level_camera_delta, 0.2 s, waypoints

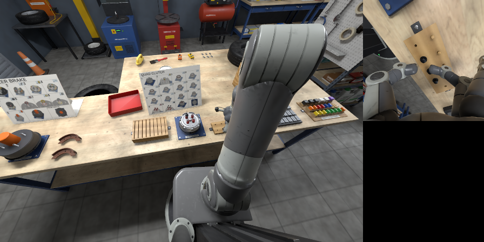R 292 688 445, -1 100 0, 35 0 94, 24, tips 0 -25 158, 30 124 157, 0 22 160, -30 124 157. Camera 745, 0 82 58, 100 0 0

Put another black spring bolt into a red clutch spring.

R499501500500497500499t500500500i500500500m500500500r500500501
